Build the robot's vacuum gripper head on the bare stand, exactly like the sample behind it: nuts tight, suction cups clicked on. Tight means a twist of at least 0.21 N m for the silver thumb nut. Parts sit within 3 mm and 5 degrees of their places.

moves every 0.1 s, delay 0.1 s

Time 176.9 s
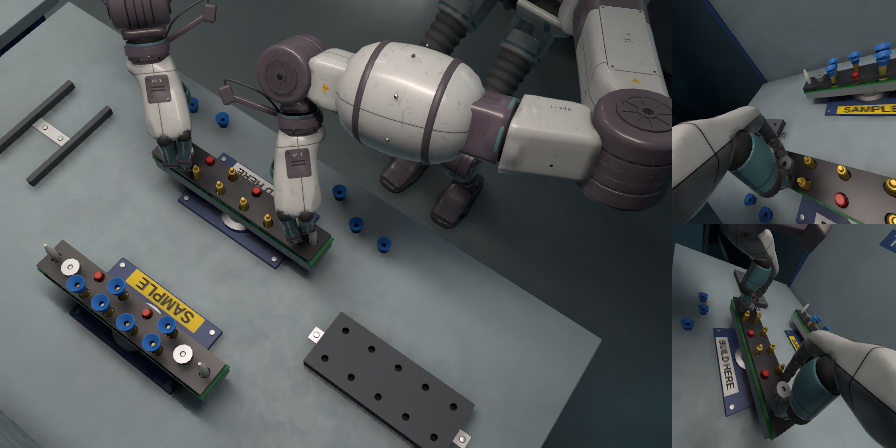C563 R439736407499600500514500401014t521534653i523582655m508555593e410727534 L486738376500600501486499599009t522461653i524420655m509444579e591671367

Rt500500501
Rt500505499i500495499m500500498
R500500500500502500500t501515496i502486496m500499496 L499499500500502500500t503489497i501514496
R500500501500515500500t502524492i503478492e499496502 L499499500500516500500t503490497i501512496
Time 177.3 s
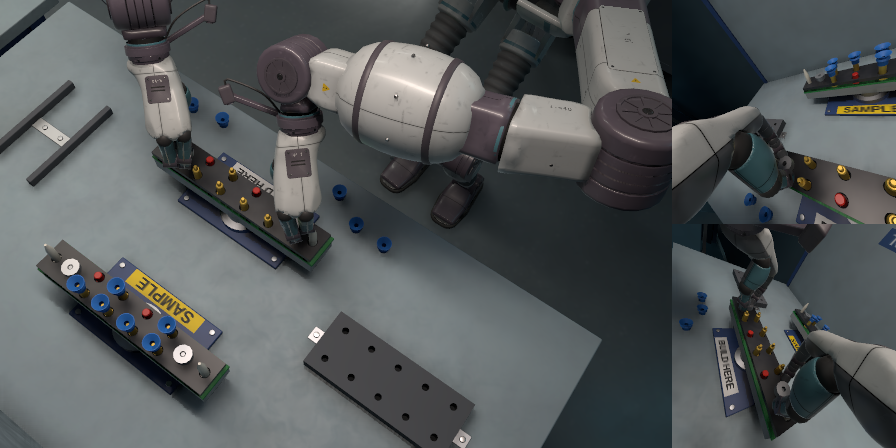C563 R439736407499600500513500401011t521535653i523579654m508555592e410727534 L486738376500600501487499599009t522461653i524420655m509444579e591671367

R500499501500531500500t502521493i503482493m500500496 L499499500500531500500t503491498i501511497
R501499500500542500500t502521494i503481494m500500496e501499491 L500499500500542500500t502492498i501510497e545508494
R501499499500548500500t503519494m500500496 L500500500500548500500t502490498i501512497
R500499500500551501500t504520494m500500496 L499500500500551500500t502490497i502512497e553517494
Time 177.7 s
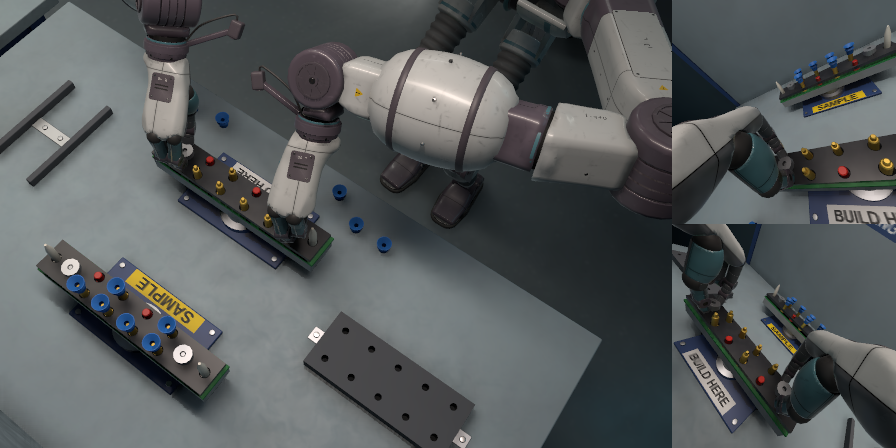C563 R439736408501600500468501405008t519537652i524577654m509554587e410726533 L486738376501600500533499595009t523461653i523420655m509444579e602672365

R500499499500551502500t506518495i503483495m500500496 L500501500501551501500e551515497
R500498500500543502500t505517495i502484495m500500496 L500500500502543502500e538510500
R500499500501533501500t505517496i502486496m500500496 L500500501501532502500
R500499499501526501500t506515496i502487496m500500496e506490472 L499501502501526501500
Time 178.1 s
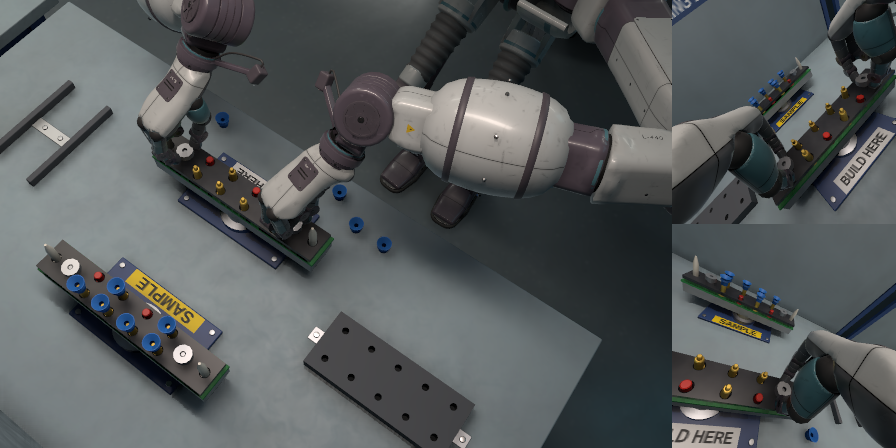C563 R439736408500600499416500445009t519537653i524577654m509554582e412725520 L486737376500600500584500554009t522461653i523420655m509444579e620677364

R501499499501524501500t505514496i502488496m500501497e501466481 L499501502501525501500
R500499499501519501500t505514497i501489497e498457490 L500500501501520501500
R499499500501510500500m500501499 Lt503488497i502512497
R500499500501503500500
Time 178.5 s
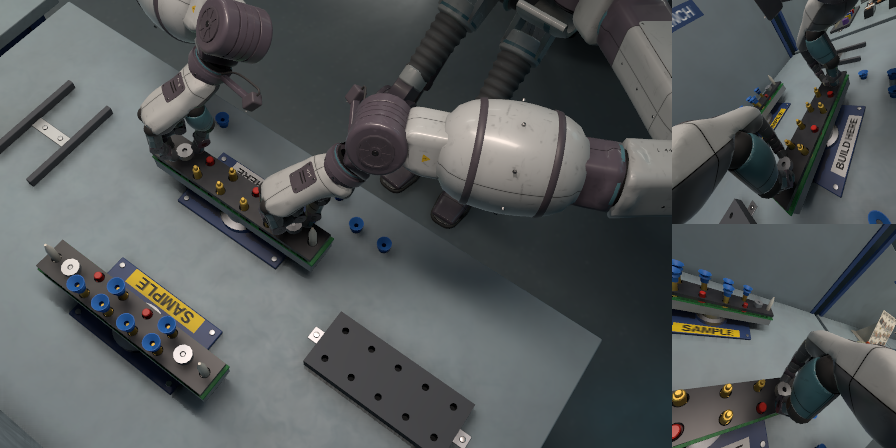C563 R439736408500600499404500473010t519536653i524577654m509555579e413715512 L486737376498600500597502526009t522462653i523420655m509444579e626681364

Rt506513497 L499501502501500499500
R500499499t505512497i501490497
Rt505511497i501491497
Rt502506499i500495499e500495500 Lt501494499i501506499
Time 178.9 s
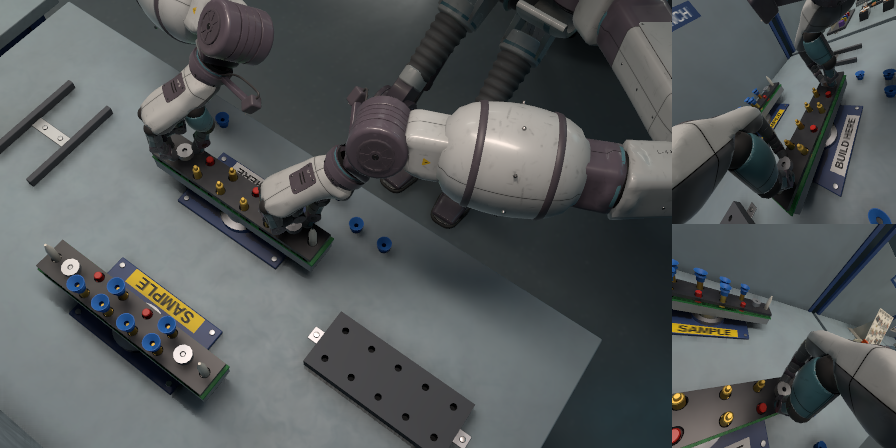C563 R439736408500600500403500474010t520537653i523578654m509556579e413713512 L486737376499600500597501525009t522462653i523421655m509444579e626682363

R500499499500501500500t499500500i500499500e499491501 L500501502500500499500t501500500i500501500
R500500500t500499500i500501500e499489501 L500502501500501499500t500501500i500499500
R500502500500501500500e499490502 L500503500
R500502500500492500500t501499500i500501500e496482513 L500503499500492499500t501501500i500499500e497507497
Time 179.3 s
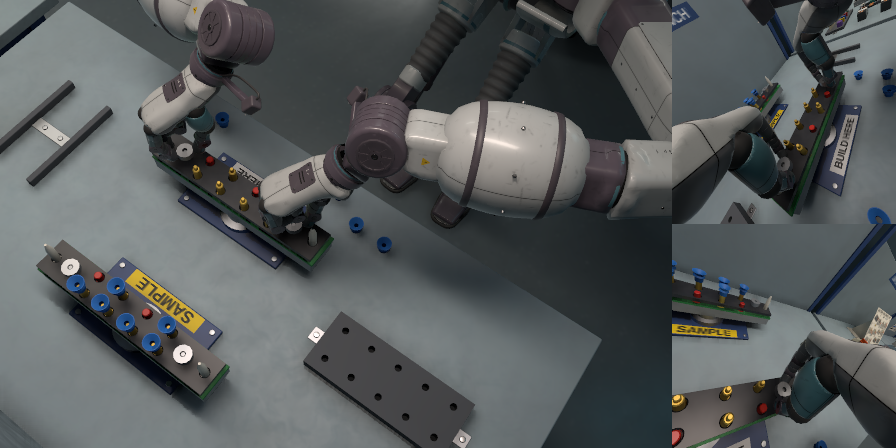C563 R439736408499600500403499475012t519535653i523579655m509556579e413711512 L486737376499600500597501524011t522463653i523419655m509444579e626682363

R500501500501476499500i500501500e492479530 L500502499500476500500i500499500e491512495
R499500501501464499500t500498500i499502500 L500501500500463500500t500502500i499498500
R499500502500456499500t500498500i500502500e491509545 L500500501500456500500
R499501502499453499500t500498500 L499500501499453500500i500498500
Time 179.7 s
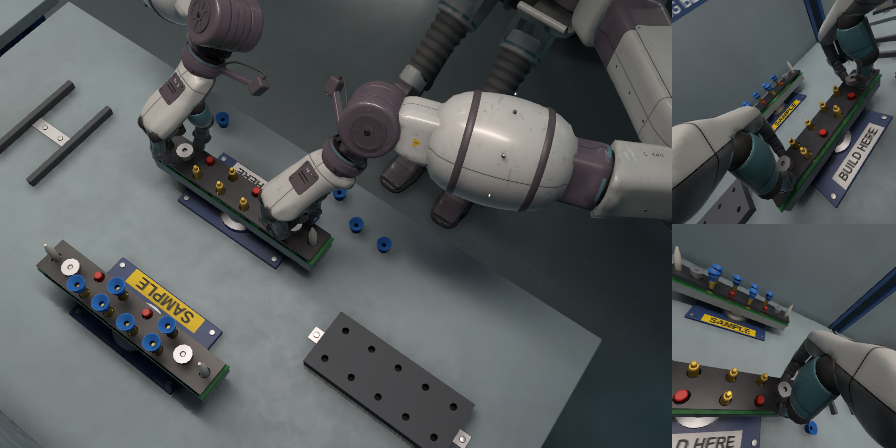C563 R439736407499600502418500442015t520533653i523581655m509556579e410704521 L486738376499600501582500558014t522465653i523417655m509444579e622685362

R499501501499452499500m500500502 L499499500499452500500i500499499e454483503
R500500500499453498500t502501500m500499509 L499499500499453500500t499500500i500501499m500501504
R500500500499454498500t501505500i500497500m500499514 L500499500498454499500t499497500i500505500m499502514e448486506
R499500500499455498500t501505499 L500499500499455498500i500503500e449485508
